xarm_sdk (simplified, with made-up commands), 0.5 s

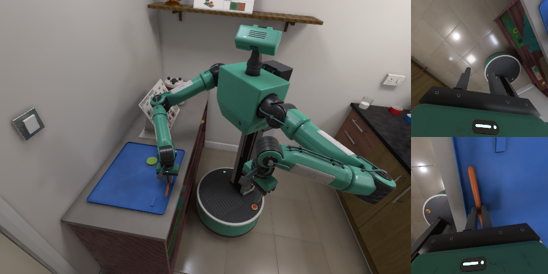R 550 36 18, -1 0 -100, 83 -55 -1, 11. L 390 450 312, 0 0 -100, 0 -100 0, 42. Base. Camera 783 695 900, -44 -64 -63, -85 52 7
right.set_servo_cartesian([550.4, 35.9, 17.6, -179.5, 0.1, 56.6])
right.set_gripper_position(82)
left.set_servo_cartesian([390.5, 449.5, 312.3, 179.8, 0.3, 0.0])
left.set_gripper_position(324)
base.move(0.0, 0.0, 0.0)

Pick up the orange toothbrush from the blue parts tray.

right.set_servo_cartesian([550.7, 35.1, 43.8, -178.8, -0.7, 44.0])
right.set_gripper_position(4)
left.set_servo_cartesian([390.4, 449.2, 312.6, 179.8, 0.2, 0.0])
base.move(-0.1, 0.0, 0.0)
